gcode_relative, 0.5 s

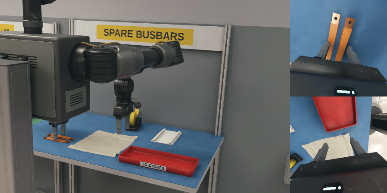R 453 -148 1007, 1 0 -100, -100 0 -1, 70. L 465 233 898, 0 0 -100, 100 4 0, 55. Base. Camera -820 -798 1514, 89 38 -23, 40 -92 4

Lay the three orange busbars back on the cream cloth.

T2 G91 G1 X12.7 Y-1.0 Z18.8 A-0.1 B0.0 C0.6 S35.3
